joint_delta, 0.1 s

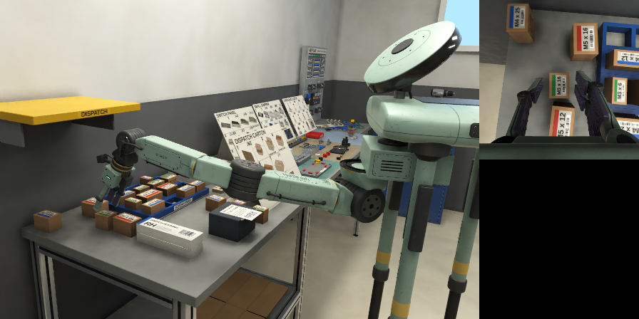R joints -32 102 89 48 83 71 -3, 1005 64 87, 46 -11 -88, -23 -97 0, 57. Torso joints 592. Base. Camera 381 1099 553, 18 -95 -26, -98 -19 4

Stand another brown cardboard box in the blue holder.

R490484508522509481489500 B500500500
